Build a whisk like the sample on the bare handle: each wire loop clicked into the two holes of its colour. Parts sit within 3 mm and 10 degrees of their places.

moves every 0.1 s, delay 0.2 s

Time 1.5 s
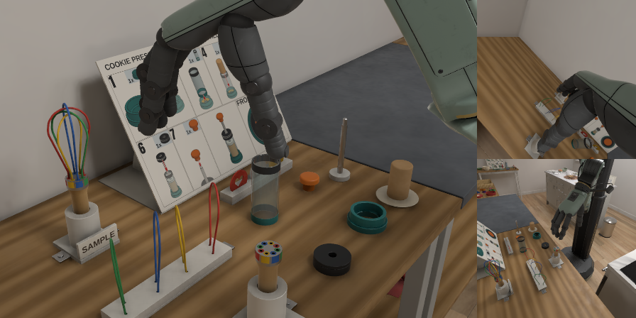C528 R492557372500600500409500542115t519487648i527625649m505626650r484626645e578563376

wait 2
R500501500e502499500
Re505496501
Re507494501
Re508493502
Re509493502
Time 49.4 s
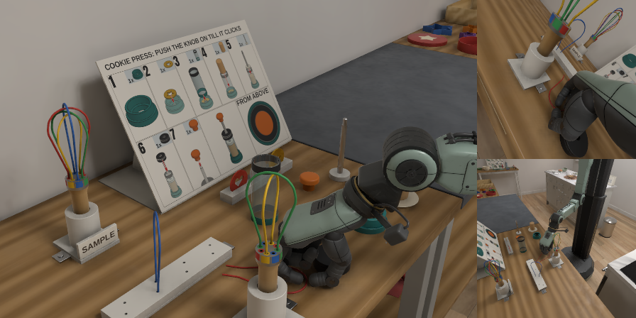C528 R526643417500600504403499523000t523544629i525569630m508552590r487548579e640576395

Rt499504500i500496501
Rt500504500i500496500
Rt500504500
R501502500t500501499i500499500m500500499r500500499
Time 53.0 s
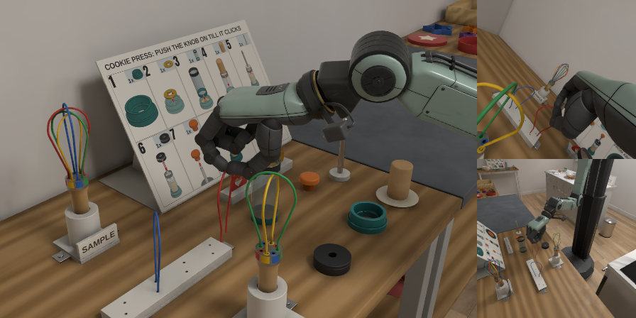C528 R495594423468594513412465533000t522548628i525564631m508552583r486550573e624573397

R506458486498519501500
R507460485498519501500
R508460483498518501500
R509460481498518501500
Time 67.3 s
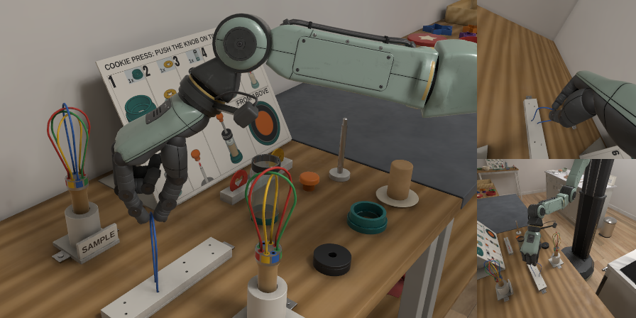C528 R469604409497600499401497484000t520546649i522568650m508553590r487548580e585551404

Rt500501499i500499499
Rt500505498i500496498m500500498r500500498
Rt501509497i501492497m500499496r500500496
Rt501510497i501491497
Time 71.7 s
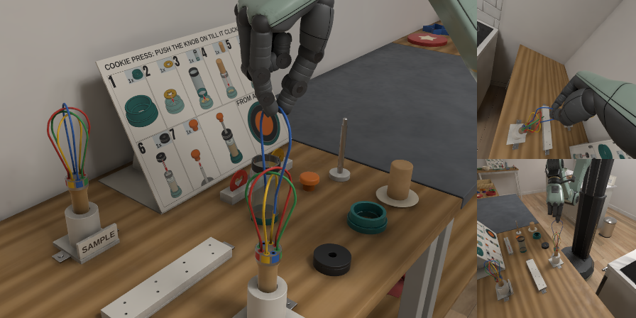C528 R510562395495600499407495463000t519549648i522566650m508553576r486551568e602564401

R500517500
R500513500
R499510500500500500500
R499506500
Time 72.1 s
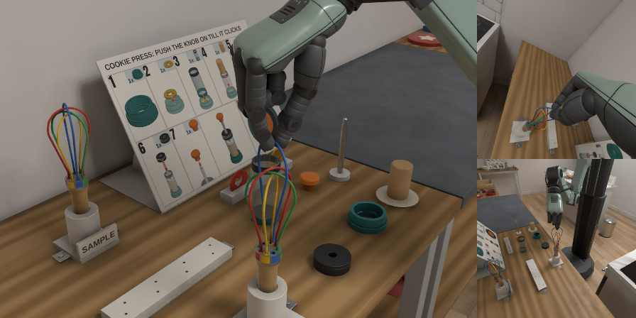C528 R510570395496600499407496463000t519549648i522566650m508553576r486551568e605565400

hold
hold
hold
hold
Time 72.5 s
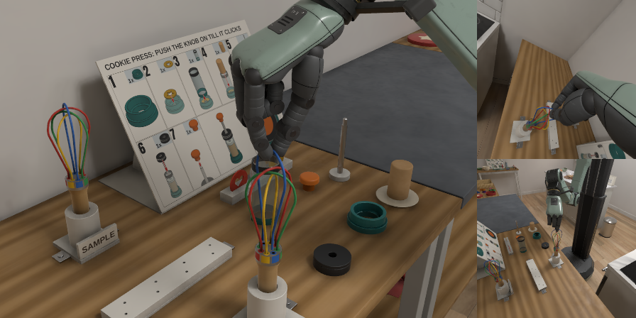C528 R509572395496600499407496463000t519549648i522566650m508553576r486551568e606566400

R501501500500501499500
hold
R500502500
R500504500
R500505500
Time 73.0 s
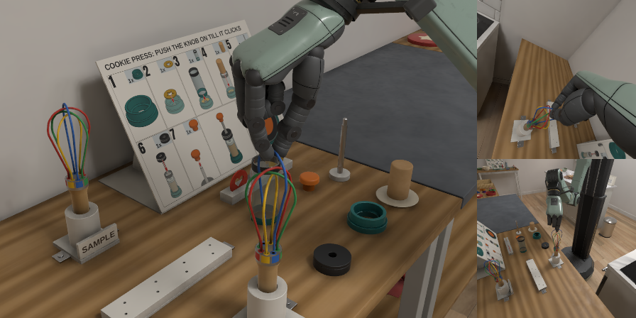C528 R510572395497600499407497464000t519549648i522566650m508553576r486551568e607566400

R500504500
R500503500
R500503500
hold
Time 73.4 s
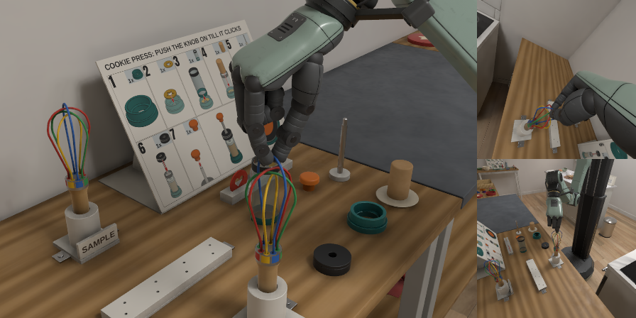C528 R509574395497600499407497464000t519549648i522566650m508553576r486551568e607566400

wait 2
Rt501504499i501496499
Rt500501500i500499500
Rt500499500i500501500
hold
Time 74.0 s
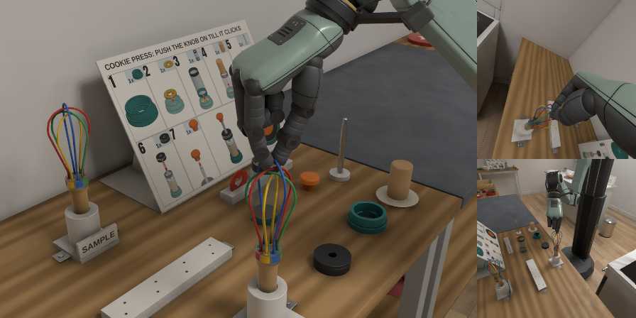C528 R509575395497600499407497464000t519549648i522567650m508553576r486551568e608567400

Rt500499500i500501500
Rt500499500i500501500
Rt500494500i499505500m500500501r500500501
Rt501489500i499509500m500498504r500498506
Rt500487500i498512500m500499508r500497508
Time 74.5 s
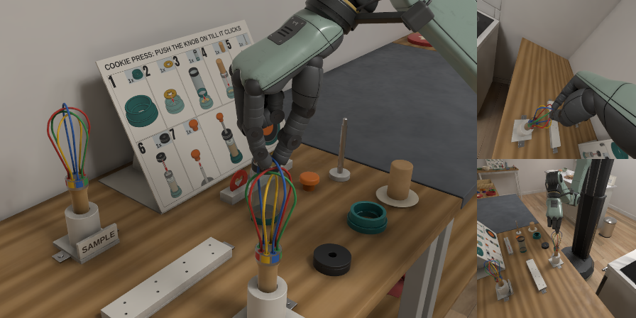C528 R509575395497600499407497464000t519547649i522568650m508553576r486551568e608567400

Rt500487500i498513500m500499506r500498508
Rt500488500i499512500r500500506
Rt500488500i499512500m500500503r500500504
Rt500488500i499511500
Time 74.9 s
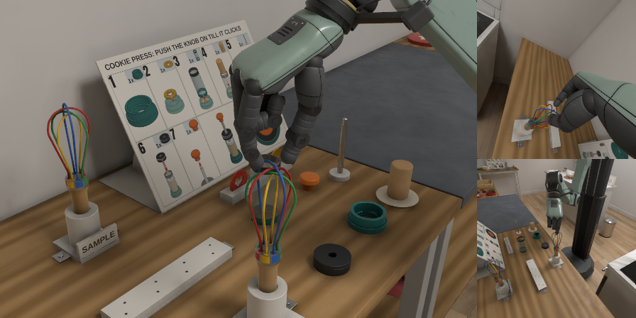C528 R509575395497600499407497464013t519534649i520580650m508552583r487548575e608567400

Rt500488500i500511500m500501506
Rt500488500i500511500r500500501
Rt500488500i500512500
Ri500507500
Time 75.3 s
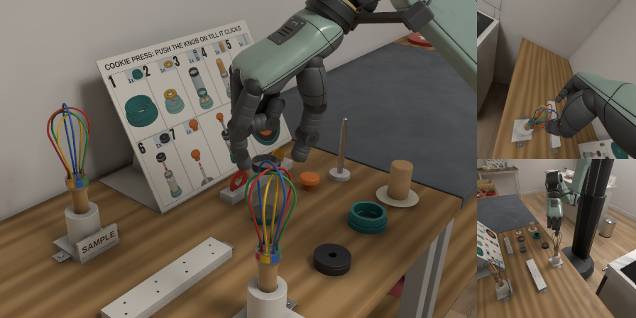C528 R509575395497600499407497464034t519520649i519594650m508552586r487548579e608567400

hold
hold
hold
R502502500499498501500
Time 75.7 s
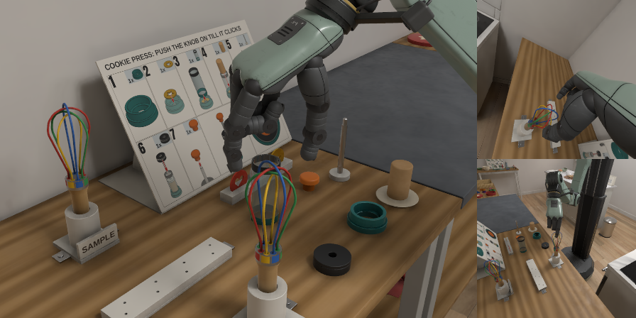C528 R509575395497600499407497464052t519508649i519605650m508553590r487548580e608567400

R504505499498495503500
R506508499497491506500
R508510500496488508500
R507511500495487508500
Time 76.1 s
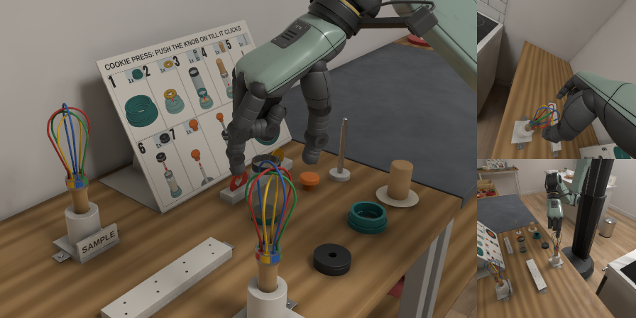C528 R510576395494600497409493459052t519508649i519605650m508553590r487548580e610567400

R506512500496489506500
R504512500497492504500
R502514499499496502500
R500514500500499501500
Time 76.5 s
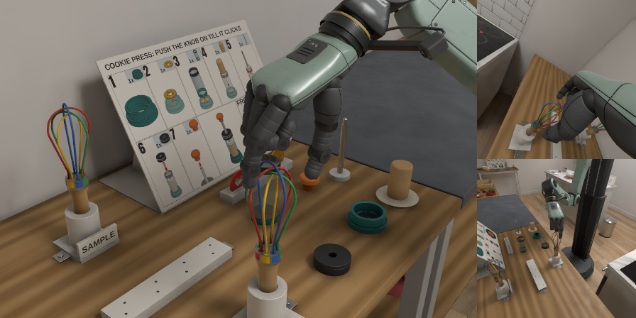C528 R513582394484598488420480444052t519508649i519605650m508553590r487548580e618571402

R501514500
R501516500
R501521500
R500523500m499500503
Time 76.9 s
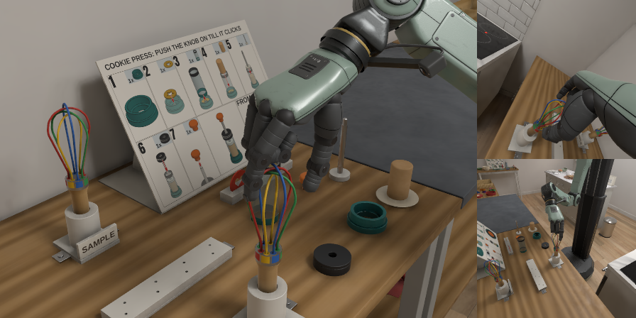C528 R513585394481598488421478443052t519508649i519605650m508553587r487548580e619571402

Rm499499505
R501513500m499498507
R501498500
R499491499m500498507
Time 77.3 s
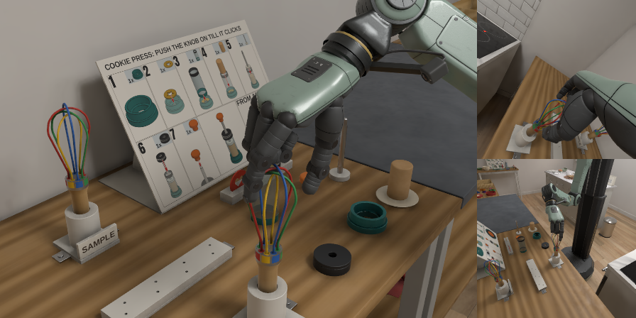C528 R513585394480597488421477443052t519508649i519605650m508554585r487548580e620571401

R499493499m500499502
R501496500m501500499
Rm500501497
hold
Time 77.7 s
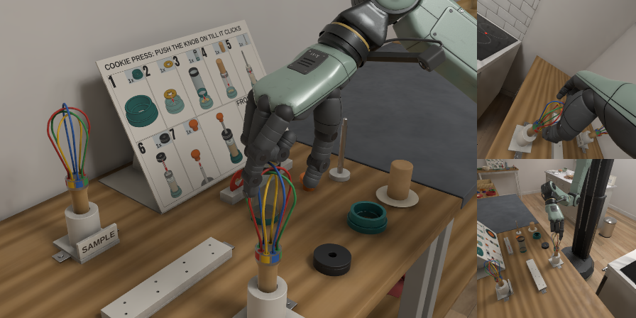C528 R513583394483598488421479443051t519508649i519605650m508551592r487548580e618571402

hold
hold
R499500500
hold
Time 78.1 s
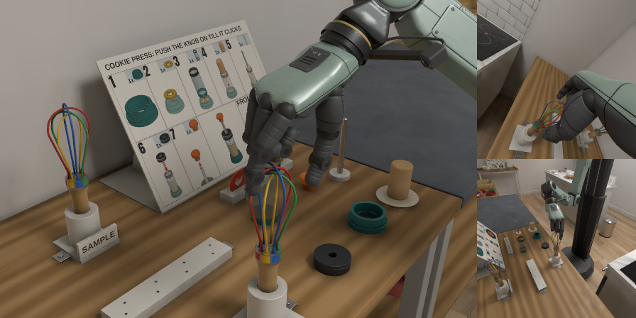C528 R513583394483598488421479443052t519508649i519605650m507552590r487548580e618571402

R500500500
hold
hold
hold
R503489500t500496500i500503500
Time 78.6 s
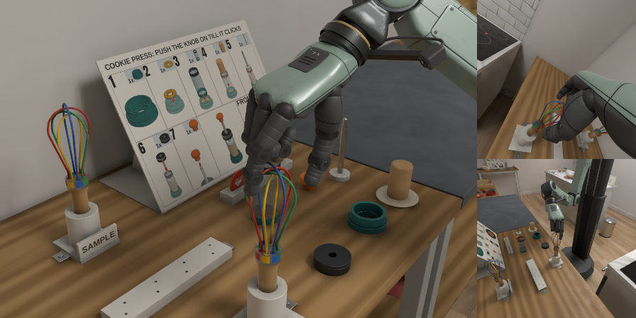C528 R513583394483598488421479443052t519508649i519605650m507552590r487548580e618571402

R507477500t500493500i500507500
R513467499t500490500i500510500
R518462499t500489500i500511500
R519462499t500489499i500511499
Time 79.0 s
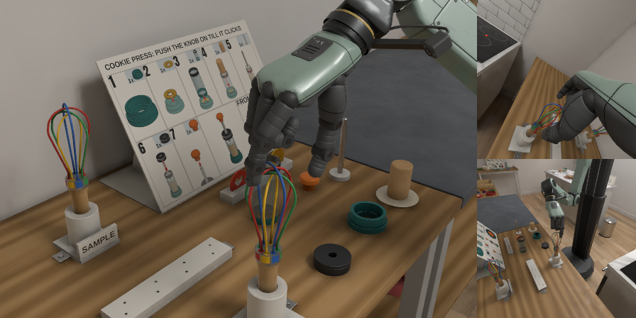C528 R514578394483598488421479443056t519505649i519608650m507552590r487548580e617570402

R519467499t500489498i500510498
R515477499t501493499
R511486499
R505493499
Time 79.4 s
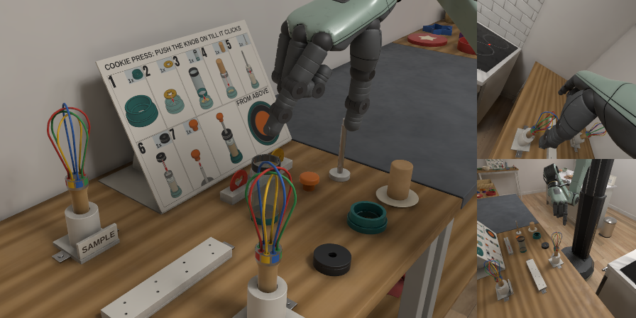C528 R522562394482598488421479443077t519491648i519622649m507552589r487548580e615569404

R501498500
R500500500
hold
hold
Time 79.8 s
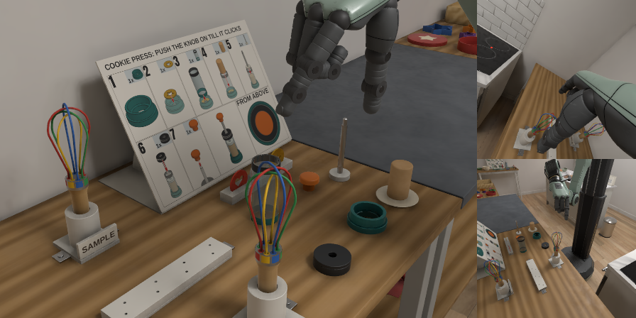C528 R525558393483598488421479443083t520487648i519625648m507552589r487548580e614569404

hold
R501500500
hold
R501500500
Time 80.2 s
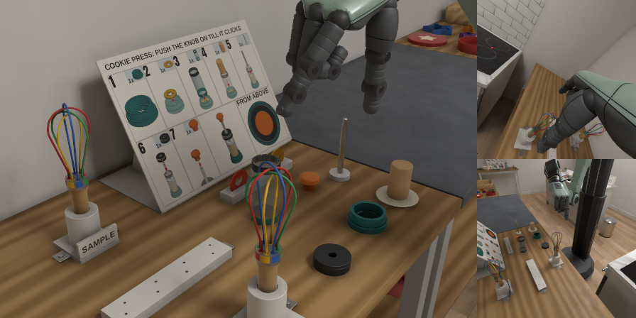C528 R525558393483598488421479443082t520487648i519625648m507552589r487548580e614569404

hold
hold
hold
